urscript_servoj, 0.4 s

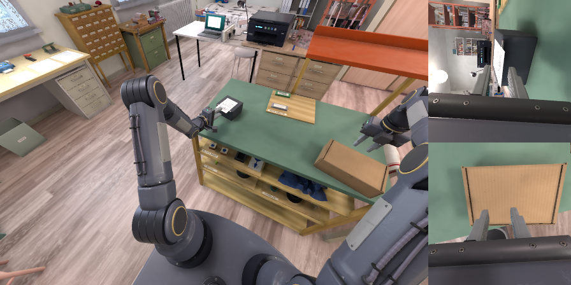R joints -11 43 -36 57 5 73 -3, 613 -334 171, 13 -3 -99, -22 -98 0, 35. L joints 18 43 -6 104 -44 -52 -84, 645 291 85, 95 -24 -18, -17 5 -98, 28. Torso joints 463. Base. Camera 42 33 649, 55 27 -79, 43 -90 0
servoj([-0.1961, 0.7439, -0.6217, 0.9873, 0.0822, 1.2779, -0.0566]) # right
rq_move(175) # right
servoj([0.3216, 0.7551, -0.1101, 1.8098, -0.7654, -0.9058, -1.4613]) # left
rq_move(191) # left
set_torso([0.463])
set_base([0.000, 0.000, 0.0000])

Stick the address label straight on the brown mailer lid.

servoj([-0.0670, 0.8474, -0.6039, 0.7400, 0.1205, 1.3892, -0.0612]) # right
servoj([0.3221, 0.7547, -0.1102, 1.8104, -0.7661, -0.9067, -1.4611]) # left
set_base([0.000, 0.000, 0.0005])
